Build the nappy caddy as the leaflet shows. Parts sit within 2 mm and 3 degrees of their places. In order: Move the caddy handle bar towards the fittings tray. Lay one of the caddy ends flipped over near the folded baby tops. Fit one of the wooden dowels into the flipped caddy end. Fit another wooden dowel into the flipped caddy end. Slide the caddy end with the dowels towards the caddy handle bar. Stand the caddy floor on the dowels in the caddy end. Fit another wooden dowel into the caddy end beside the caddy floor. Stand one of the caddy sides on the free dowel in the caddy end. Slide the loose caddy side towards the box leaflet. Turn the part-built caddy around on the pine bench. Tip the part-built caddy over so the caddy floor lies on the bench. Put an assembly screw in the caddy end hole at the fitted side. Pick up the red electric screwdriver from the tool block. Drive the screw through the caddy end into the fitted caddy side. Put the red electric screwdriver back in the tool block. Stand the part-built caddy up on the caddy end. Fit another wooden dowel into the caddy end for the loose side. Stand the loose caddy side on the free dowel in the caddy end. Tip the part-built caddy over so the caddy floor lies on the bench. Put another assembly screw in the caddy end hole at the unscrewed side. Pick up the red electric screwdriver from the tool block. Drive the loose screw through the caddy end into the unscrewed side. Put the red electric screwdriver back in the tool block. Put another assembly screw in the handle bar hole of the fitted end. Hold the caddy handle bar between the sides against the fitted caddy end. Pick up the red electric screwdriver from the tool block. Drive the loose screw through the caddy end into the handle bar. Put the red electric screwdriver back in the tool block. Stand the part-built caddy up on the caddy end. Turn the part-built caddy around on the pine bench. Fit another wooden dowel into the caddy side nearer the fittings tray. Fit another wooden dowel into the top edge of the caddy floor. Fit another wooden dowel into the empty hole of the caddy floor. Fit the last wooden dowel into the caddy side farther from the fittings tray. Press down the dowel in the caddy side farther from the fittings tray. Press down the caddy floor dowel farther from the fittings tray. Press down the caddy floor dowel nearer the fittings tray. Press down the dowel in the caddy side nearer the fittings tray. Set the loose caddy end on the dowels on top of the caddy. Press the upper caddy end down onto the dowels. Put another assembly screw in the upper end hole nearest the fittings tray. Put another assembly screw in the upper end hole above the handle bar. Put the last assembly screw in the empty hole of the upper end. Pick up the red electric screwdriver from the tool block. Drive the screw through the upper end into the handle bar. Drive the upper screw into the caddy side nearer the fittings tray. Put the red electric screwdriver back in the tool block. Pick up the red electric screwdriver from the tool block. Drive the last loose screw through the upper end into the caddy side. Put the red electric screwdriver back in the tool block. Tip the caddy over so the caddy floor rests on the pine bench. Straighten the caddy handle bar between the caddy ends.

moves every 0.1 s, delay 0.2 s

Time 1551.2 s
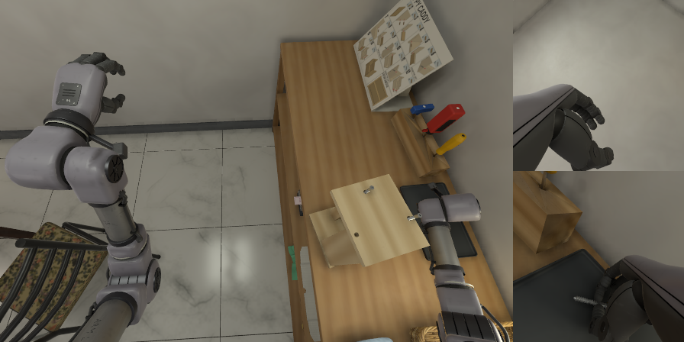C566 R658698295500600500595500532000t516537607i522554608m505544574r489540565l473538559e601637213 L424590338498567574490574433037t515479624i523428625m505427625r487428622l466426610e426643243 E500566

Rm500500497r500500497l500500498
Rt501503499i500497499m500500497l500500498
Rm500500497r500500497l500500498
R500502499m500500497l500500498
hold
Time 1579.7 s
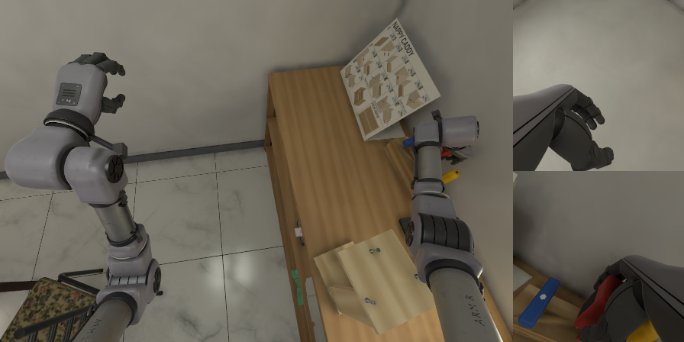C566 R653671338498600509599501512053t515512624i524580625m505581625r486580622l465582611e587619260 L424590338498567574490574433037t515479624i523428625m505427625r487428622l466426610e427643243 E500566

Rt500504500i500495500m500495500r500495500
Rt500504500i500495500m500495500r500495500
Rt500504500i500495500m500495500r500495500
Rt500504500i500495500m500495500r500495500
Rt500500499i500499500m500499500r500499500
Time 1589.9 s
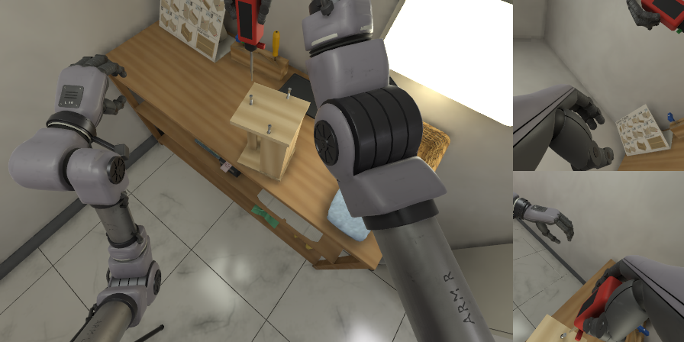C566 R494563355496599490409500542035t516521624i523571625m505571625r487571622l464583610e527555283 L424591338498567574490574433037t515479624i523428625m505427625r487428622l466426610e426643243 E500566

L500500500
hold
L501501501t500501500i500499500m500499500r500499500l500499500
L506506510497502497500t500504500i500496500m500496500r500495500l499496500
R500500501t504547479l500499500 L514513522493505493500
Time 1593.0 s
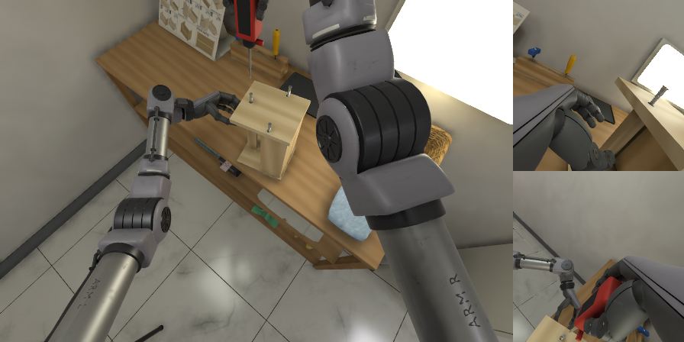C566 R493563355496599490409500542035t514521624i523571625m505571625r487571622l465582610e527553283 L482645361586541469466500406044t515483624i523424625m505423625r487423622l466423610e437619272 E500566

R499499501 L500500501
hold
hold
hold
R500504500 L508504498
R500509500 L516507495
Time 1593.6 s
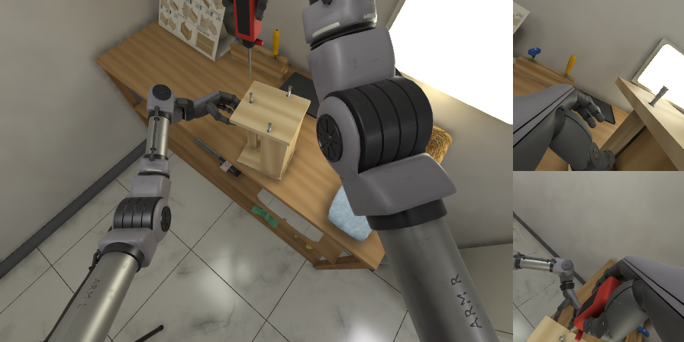C566 R493563356496599490409500542035t515521624i523571625m505571625r487571622l465582610e527553283 L482645361586541469466500406044t515483624i523424625m505423625r487423622l466423610e437619273 E500566

R501512499501499499500 L522510492
R501511499 L521509492
R500509499 L517508494
R499506500 L513505496
R499503500 L507504498
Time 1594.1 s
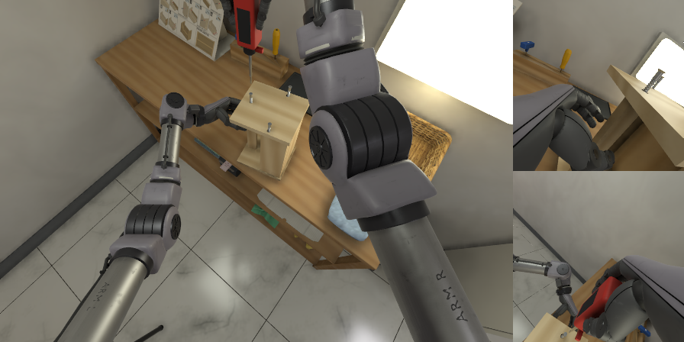C566 R493568355497600491409501541035t515521624i523571625m505571625r487571622l465582610e526560283 L491649358586541469466500406044t515483624i523424625m505423625r487423622l466423610e442623269 E500566

L503501500
hold
hold
L500500500t500498500i500501500m500502500r500502500
Lt500495500i500505500m500505500r500505500l501503500
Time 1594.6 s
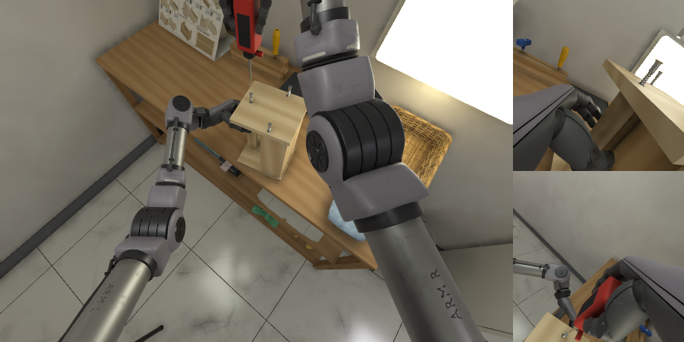C566 R493570355497600491409501541035t515521624i523571625m505571625r487571622l465582610e526561283 L493650357586541469466500406044t515483624i523424625m505423625r487423622l466423610e443624268 E500566

Lt500495500m500505500
Lt500495500i500504500m500505500r500505500l501503500
Lt500496500i500504500m500505500r500505500l501504500
Lt500496500i500504500m500505500r500505500
Lt500496500i500504500m500505500r500505500l501504500
Lt500496500i500504500m500505500r500505500l501504500
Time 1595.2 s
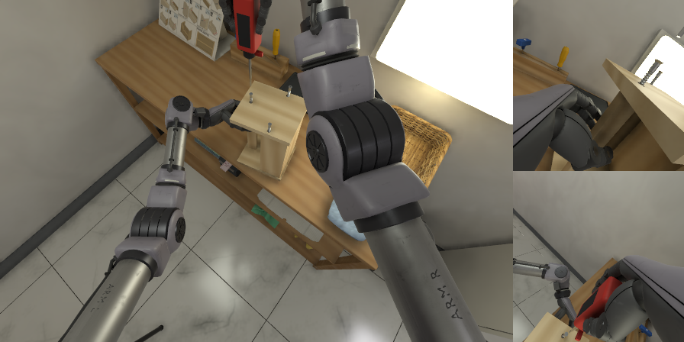C566 R493570355497600491409501541035t515521624i523571625m505571625r487571622l465582610e526561283 L493651357586541469466500406031t515476624i523430625m505431625r487430622l467427610e443624268 E500566

Lt500496500i500504500m500505500r500505500l501504500
Lt500495500i500504500m500505500r500505500l501505500
Lt500495500i500504500m500505500r500505500l501506500
Lt500495500i500504500m500505500r500505500l501506500
Lt500495500i500505500m500500499r500505500l501506500
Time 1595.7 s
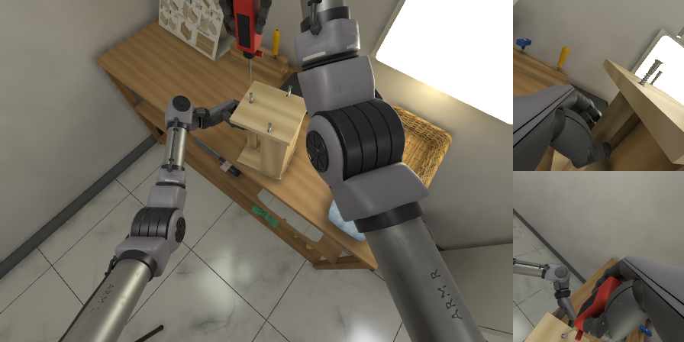C566 R493570355497600491409501541035t515521624i523571625m505571625r487571622l465582610e526561283 L493650357586541469466500406018t515470625i522436625m505438626r488438622l468433610e443624268 E500566

Lt500495500i500505500r500500499l501506500
Lt500499499i500501500m500502499r500501499l501506500
Lt502482493i499509496m500508498r500504499
Lt505465483i499518492m500512496r500505498
Lt507455472i498525487m500515493r501507497
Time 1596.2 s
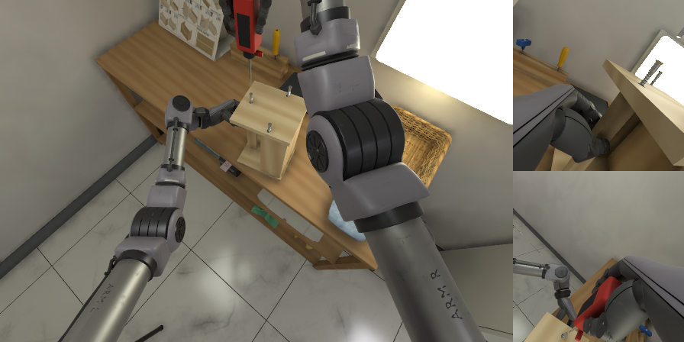C566 R493570355497600491409501541035t515521624i523571625m505571625r487571622l465582610e526561283 L493650357586541469466500406013t515466625i522439626m505439625r488440622l470443610e443624268 E500566

Lt507456473i498524488r501507497
Lm500515493
hold
hold
hold
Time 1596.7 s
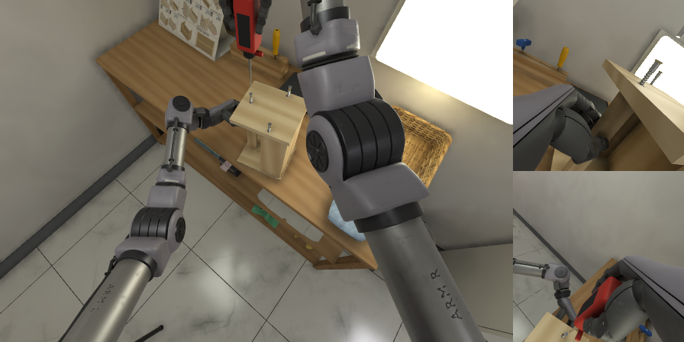C566 R493570355497600491409501541035t515521624i523571625m505571625r487571622l465582610e526561283 L493650357586541469466500406009t515464624i522440625m505440625r488440621l470444610e443624268 E500566

R502505500500500501500
R503510500
R504513500500500502500
R502509500
R502506500
hold
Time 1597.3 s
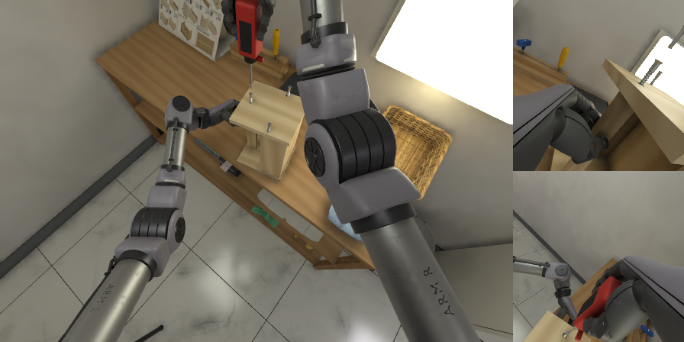C566 R494574355494599491409499541035t515521624i523571625m505571625r487571622l465582610e526568284 L493650357586541469466500406009t515464624i522440625m505440625r488440621l470444610e443624268 E500566

hold
hold
R499500500t505547480i498473491r500492497
R498502500
R498503500 Lm500516492
R499503500
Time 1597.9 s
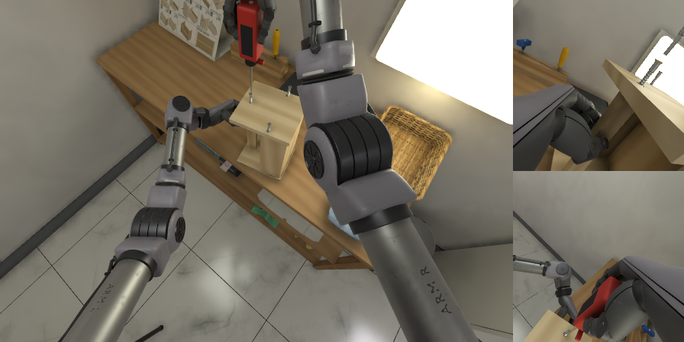C566 R494575355495599491409499541035t515520624i523571625m505571625r487571622l465582610e526569284 L493650357586541469466500406009t514464624i522440625m505440625r488440621l470444610e443624268 E500566

Rt505547479r500493498
hold
hold
R500500500
R500501500
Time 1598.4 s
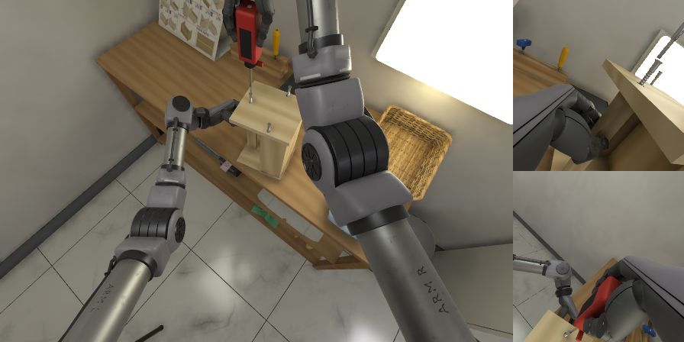C566 R493576355495599491409499541035t515521624i523571625m505571625r487571621l465582610e526570284 L493650357586541469466500406009t514464624i522440625m505440625r488440621l470444610e443624268 E500566

hold
R500501500
R501502500
hold
R502502500
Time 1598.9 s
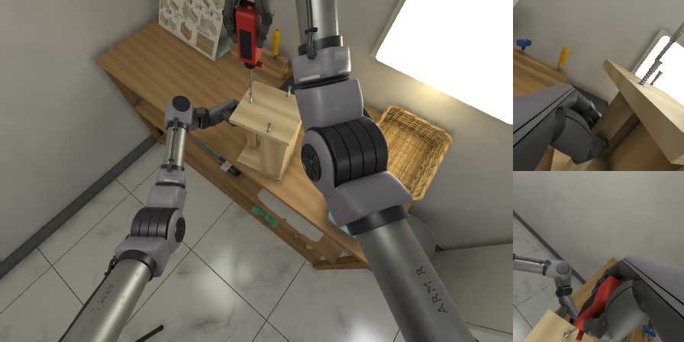C566 R493577355495599492409498541035t515521624i523571625m505571625r487571621l465582610e526570283 L493650357586541469466500406009t514464624i522440625m505440625r488440621l470444610e443624268 E500566

R502502500
hold
R501501499
hold
R500501501 Lt508458474m500517491r500506498
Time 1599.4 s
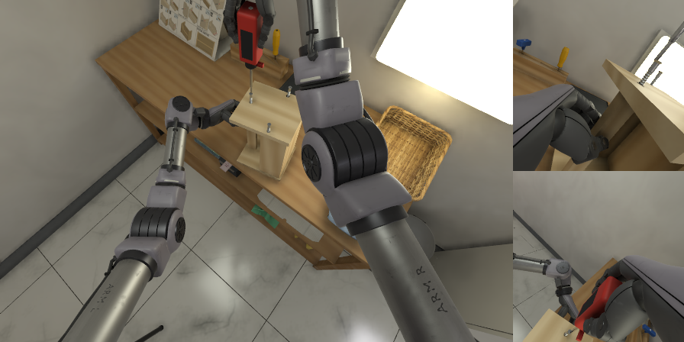C566 R494577355494599492409498541035t515521624i523571625m505571625r487571621l465582610e526571283 L493650357586541469466500406009t514464624i522440625m505440625r488440621l470444610e443624268 E500566

hold
R499501500
hold
R499498499
hold
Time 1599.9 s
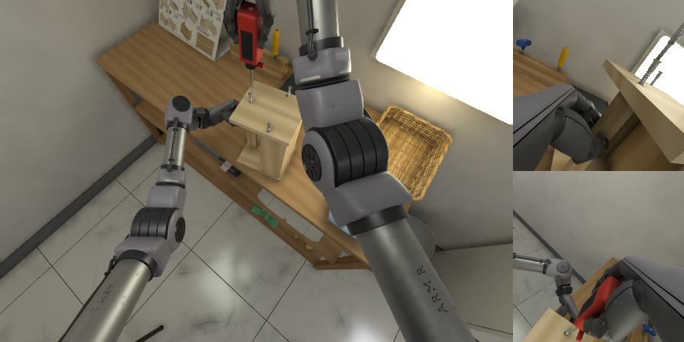C566 R494578355495599491409499541035t515521624i523571625m505571625r487571621l465582610e526571284 L493650357586541469466500406009t515464624i522440625m505440625r488440621l470444610e443624268 E500566

hold
hold
Rr500494499
R500500500
R501503500
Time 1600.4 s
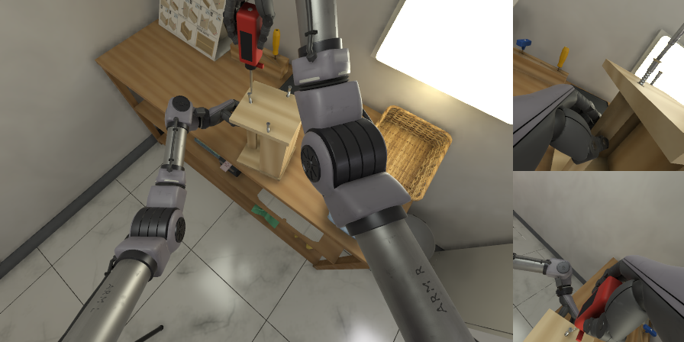C566 R493577355495599491409499541035t515520624i523571625m505571625r487571621l465582610e526571283 L493650357586541469466500406009t515464624i522440625m505440625r488440621l470444610e443624268 E500566

R501506500
R500506500
R500506500
R500507500
R500507501
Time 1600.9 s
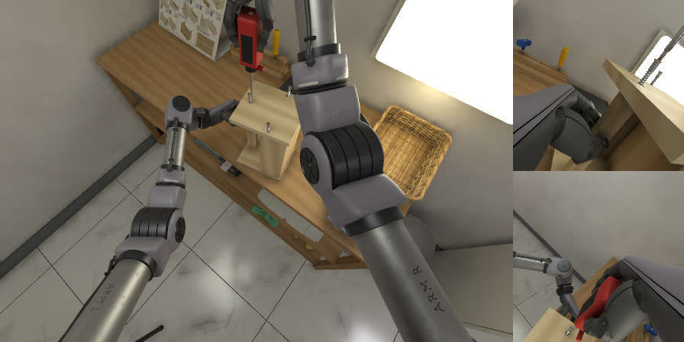C566 R493580355495599491409499541035t515521624i523571625m505571625r487571622l465582610e526573283 L493650357586541469466500406009t515464624i522440625m505440625r488440621l470444610e443624268 E500566

R499506501
R498506501500500499500
R498506500
R498506500499500499500
R498506501499500499500
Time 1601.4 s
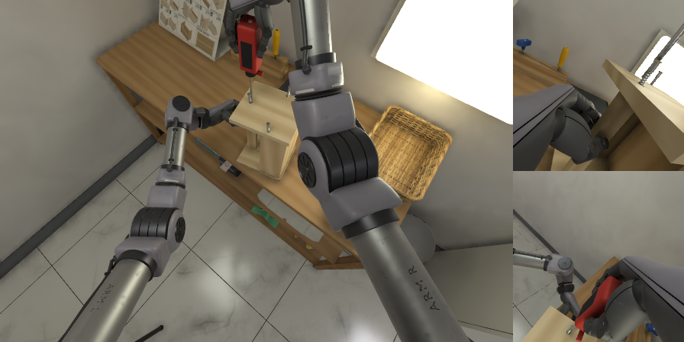C566 R493584355495600491409499541035t515521624i523571625m505571625r487571622l465582610e525576283 L493650357586541469466500406009t515464624i522440625m505440625r488440621l470444610e443624268 E500566

R498506501
R500508500500500499500
hold
R501509499
hold
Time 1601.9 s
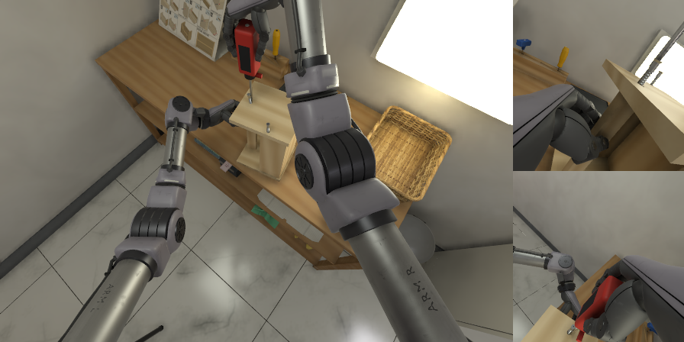C566 R492585355497600491409501541035t515521624i523571625m505571625r487571622l465582610e524576282 L493651357586541469466500406009t515464624i522440625m505440625r488440621l470444610e443624268 E500566

hold
hold
hold
Lt509458475i498524489m500518491
hold
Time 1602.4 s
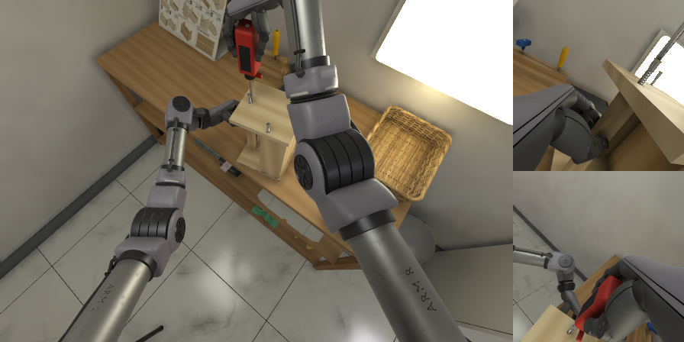C566 R492585355497600492409501541035t515521624i523571625m505571625r487571622l465582610e524576282 L493651357586541469466500406009t515464624i522440625m505440625r488440621l470444610e443624268 E500566

hold
R501500499
R501491499
R500482500
R500475501
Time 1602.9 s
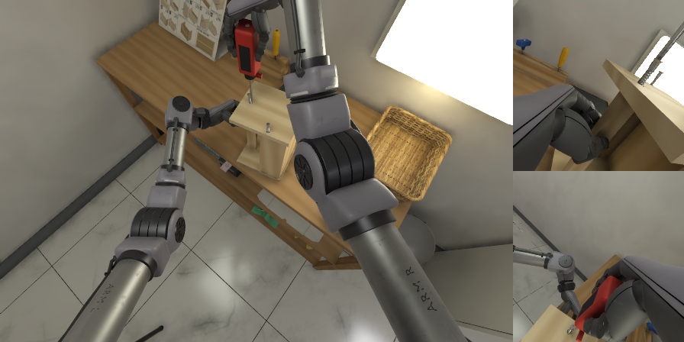C566 R492585355497600491409501541035t515521624i523571625m505571625r487571622l465582610e524574283 L493650357586541469466501406009t515464624i522440625m505440625r488440621l470444610e443624268 E500566

R500474501
R501475500
R501478500
R500482500
R500489500
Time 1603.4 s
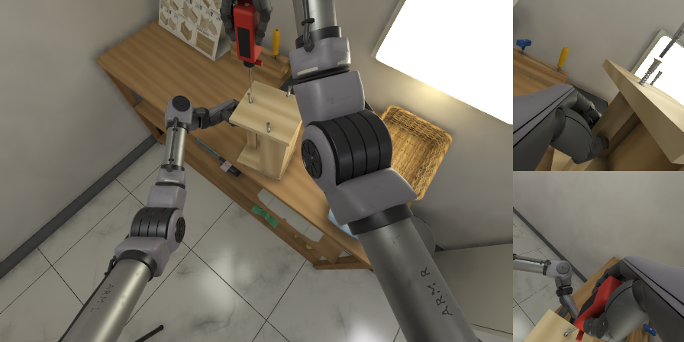C566 R493573355497600491409501541035t515521624i523571625m505571625r487571622l465582610e526564283 L493650357586541469466501406009t515464624i522440625m505440625r488440621l470444610e443624268 E500566

hold
Rt507547479i498473490m500483493r500493498
hold
R499500500 Lt508458475m500518490
R495504500500500498500
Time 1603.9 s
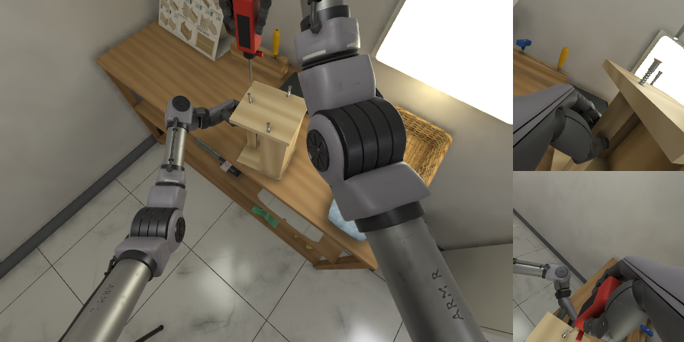C566 R493570355497599491409501541035t515521624i523571625m505571625r487571621l465582610e526561283 L493650357586541469466501406009t515464624i522440625m505440625r488440621l470444610e443624268 E500566

R490509500500500496500
R488511499500500495500
R490510499500500495500
R494505500
hold
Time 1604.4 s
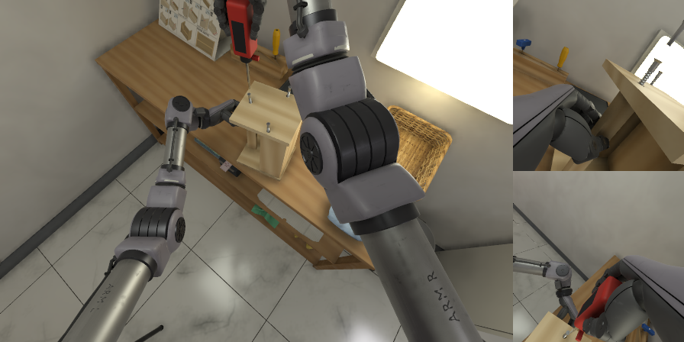C566 R489574355502599490409506541035t516520624i523571625m505571625r487571621l465582610e522561282 L493650357586541469466501406009t515464624i522440625m505441625r488440621l470444610e443624268 E500566

hold
hold
R501502499
R501504499
R501504499t505547479r500494499
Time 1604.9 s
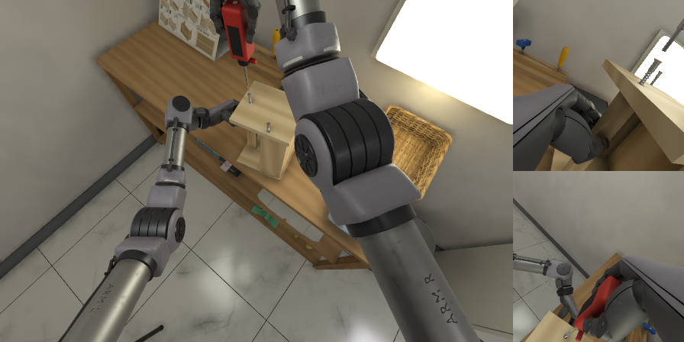C566 R488575355504599490409507541035t516520624i523571625m505571625r487571621l465582610e522561282 L493650357586541469466501406009t515464624i522440625m505441625r488440621l470444610e443624268 E500566

R501503500
hold
hold
hold
R500499500
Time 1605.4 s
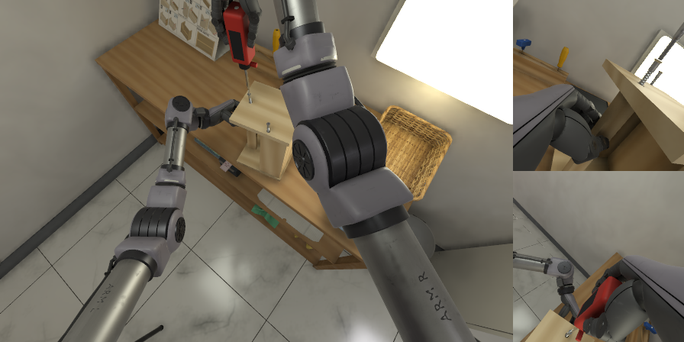C566 R488577355504599490409507541035t515520624i523571625m505571625r487571622l465582610e522563282 L493650357586541469466501406009t515464624i522440625m505441625r488440621l470444610e443624268 E500566

R500500500
R500501500
R500501500 Lm500519489
R500502500
hold
R500501500
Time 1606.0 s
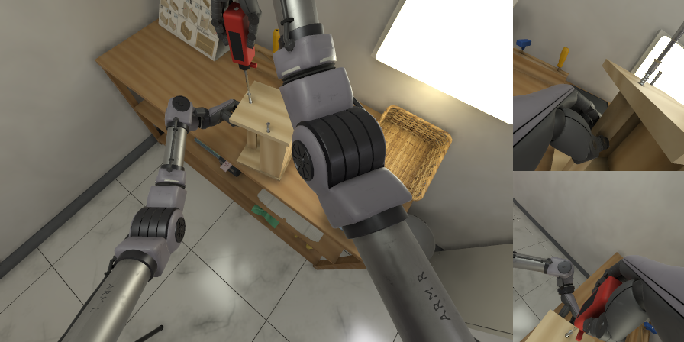C566 R488577355504599490409507541035t515520624i523571625m505571625r487571622l465582610e521564282 L493650357586541469466501406009t515464624i522440625m505441625r488440621l470444610e443624268 E500566

R499501500
R499502500
hold
hold
Lt507459476
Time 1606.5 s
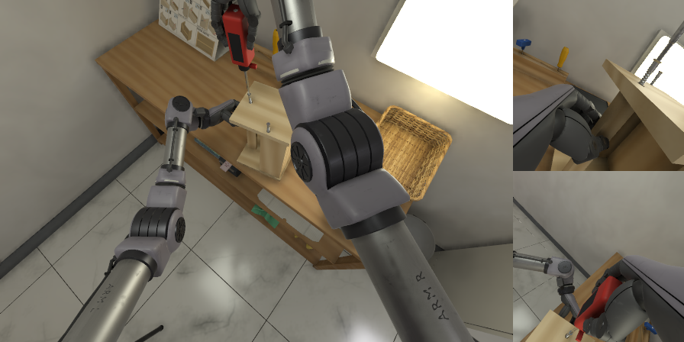C566 R488578355504599490409507541035t515520624i523571625m505571625r487571622l465582610e521565282 L493651357586541469466501406009t515464624i522441625m505441625r488441621l470444610e443624268 E500566

R501501498
R501501499
hold
hold
hold
hold
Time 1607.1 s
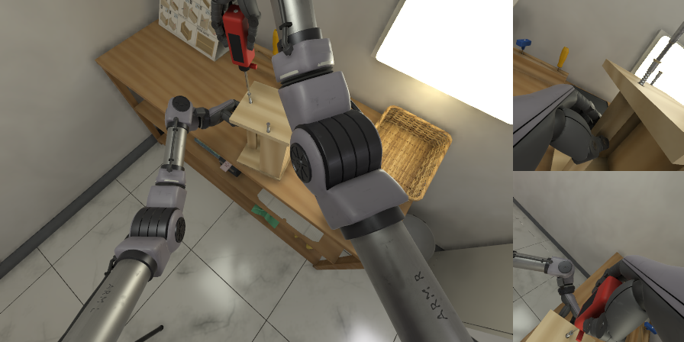C566 R488578355504599490409507541035t515520624i523571625m505571625r487571622l465582610e521565282 L493650357586541469466501406009t515464624i522441625m505441625r488441621l470444610e443624268 E500566

R500503501
R500505501
R500507500
hold
hold
